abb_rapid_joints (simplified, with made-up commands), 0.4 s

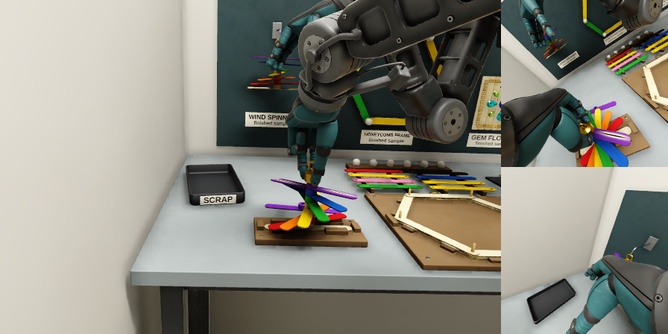R joints 11 -8 -19 136 -31 -110 53, 466 -158 268, 29 26 -92, 67 -74 0, 96, tips 15 -12 123, 21 106 124, 4 106 125, -13 107 122. L joints 83 46 -106 107 98 -38 -32, 453 76 109, -1 1 -100, -12 99 1, 18, tips 15 -31 124, 24 -64 125, 6 -63 125, -10 -42 56. Torso joints 392. Camera 570 639 300, -3 -95 -31, -100 2 3
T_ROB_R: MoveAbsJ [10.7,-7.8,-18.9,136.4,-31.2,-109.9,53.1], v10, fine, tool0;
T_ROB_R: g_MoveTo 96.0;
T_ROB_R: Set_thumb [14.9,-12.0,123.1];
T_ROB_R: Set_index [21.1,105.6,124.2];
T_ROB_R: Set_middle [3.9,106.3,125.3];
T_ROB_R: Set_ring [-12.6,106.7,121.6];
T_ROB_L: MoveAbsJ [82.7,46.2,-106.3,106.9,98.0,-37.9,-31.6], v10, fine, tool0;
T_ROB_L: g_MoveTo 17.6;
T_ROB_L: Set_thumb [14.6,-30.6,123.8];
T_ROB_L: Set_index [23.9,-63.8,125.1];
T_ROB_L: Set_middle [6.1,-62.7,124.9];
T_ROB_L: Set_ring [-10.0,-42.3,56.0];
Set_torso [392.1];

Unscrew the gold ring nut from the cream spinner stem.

T_ROB_R: MoveAbsJ [11.0,-7.9,-19.0,136.5,-31.3,-110.2,53.0], v10, fine, tool0;
T_ROB_L: MoveAbsJ [76.5,49.8,-101.2,117.3,57.2,-40.5,24.7], v150, fine, tool0;
T_ROB_L: g_MoveTo 2.4;
T_ROB_L: Set_thumb [17.1,-43.1,120.3];
T_ROB_L: Set_index [22.9,-57.2,123.1];
T_ROB_L: Set_middle [5.7,-56.2,122.4];
T_ROB_L: Set_ring [-10.0,-43.5,55.9];
Set_torso [390.4];
